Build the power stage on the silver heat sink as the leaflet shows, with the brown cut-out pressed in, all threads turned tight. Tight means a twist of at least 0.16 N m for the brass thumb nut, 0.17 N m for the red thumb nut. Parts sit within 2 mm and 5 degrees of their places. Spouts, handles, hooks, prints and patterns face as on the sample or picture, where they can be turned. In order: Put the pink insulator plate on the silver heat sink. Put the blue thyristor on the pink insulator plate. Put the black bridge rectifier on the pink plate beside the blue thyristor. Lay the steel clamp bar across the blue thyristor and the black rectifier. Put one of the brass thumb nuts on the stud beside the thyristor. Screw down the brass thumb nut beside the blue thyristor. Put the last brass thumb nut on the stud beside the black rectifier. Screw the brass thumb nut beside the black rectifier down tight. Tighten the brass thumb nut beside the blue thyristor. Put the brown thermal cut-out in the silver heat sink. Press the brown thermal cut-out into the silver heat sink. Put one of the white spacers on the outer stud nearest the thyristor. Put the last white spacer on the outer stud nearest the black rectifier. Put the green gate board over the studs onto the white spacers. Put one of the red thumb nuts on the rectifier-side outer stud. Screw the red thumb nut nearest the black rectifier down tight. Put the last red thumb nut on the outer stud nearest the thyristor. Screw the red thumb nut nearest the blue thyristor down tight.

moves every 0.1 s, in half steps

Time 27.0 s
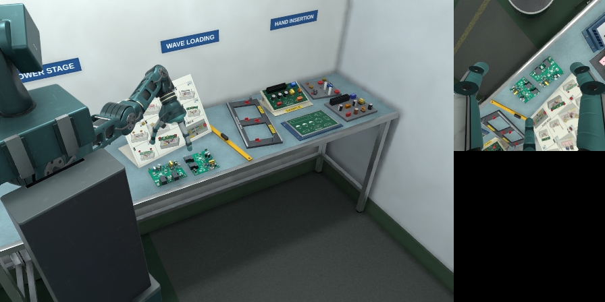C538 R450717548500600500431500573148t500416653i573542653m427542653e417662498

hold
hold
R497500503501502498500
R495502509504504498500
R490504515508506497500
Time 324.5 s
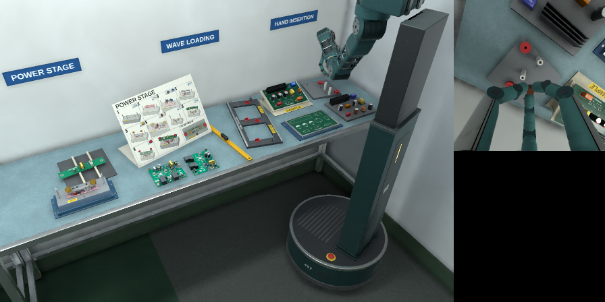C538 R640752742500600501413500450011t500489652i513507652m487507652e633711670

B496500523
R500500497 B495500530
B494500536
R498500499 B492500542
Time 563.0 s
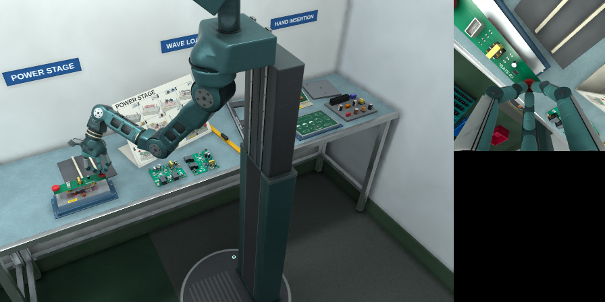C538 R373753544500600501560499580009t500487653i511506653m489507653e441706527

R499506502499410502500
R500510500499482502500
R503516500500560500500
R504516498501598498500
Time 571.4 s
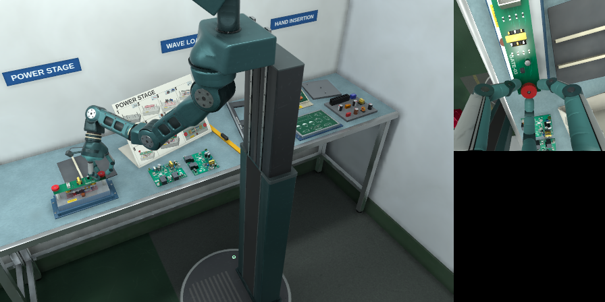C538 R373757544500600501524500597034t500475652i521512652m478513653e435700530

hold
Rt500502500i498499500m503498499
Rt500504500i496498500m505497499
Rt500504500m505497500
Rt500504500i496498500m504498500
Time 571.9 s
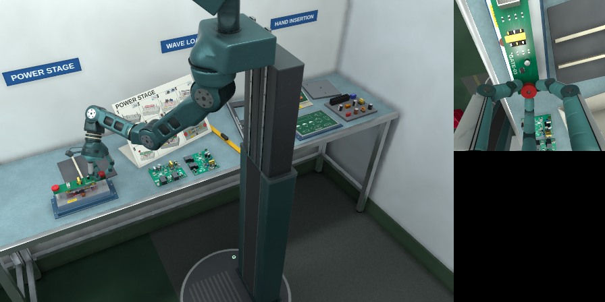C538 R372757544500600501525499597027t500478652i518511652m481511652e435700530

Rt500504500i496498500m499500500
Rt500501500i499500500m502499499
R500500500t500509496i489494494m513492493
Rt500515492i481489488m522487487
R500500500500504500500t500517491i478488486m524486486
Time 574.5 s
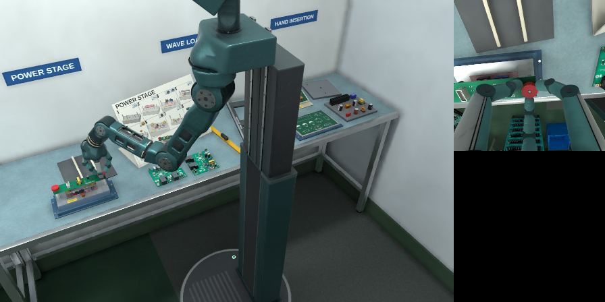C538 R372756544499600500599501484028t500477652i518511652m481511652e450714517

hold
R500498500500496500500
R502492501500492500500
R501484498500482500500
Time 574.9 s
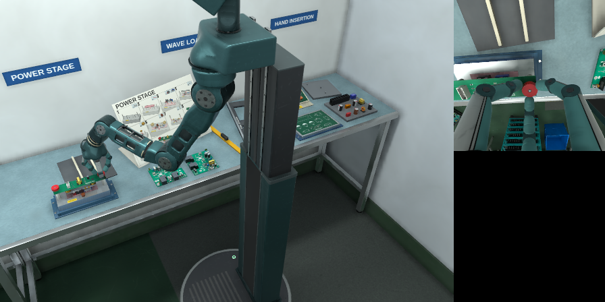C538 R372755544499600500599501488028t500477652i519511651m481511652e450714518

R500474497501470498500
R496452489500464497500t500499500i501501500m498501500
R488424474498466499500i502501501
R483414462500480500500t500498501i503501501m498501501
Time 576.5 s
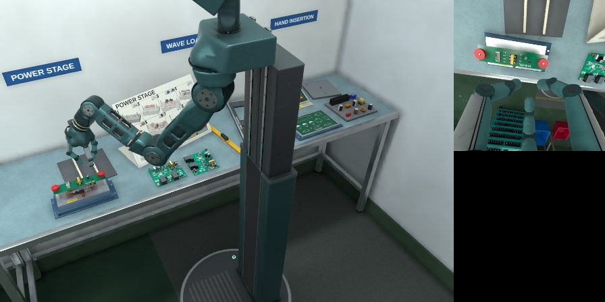C538 R368731533500600500600500509033t500475653i521512652m478512653e439708518

done
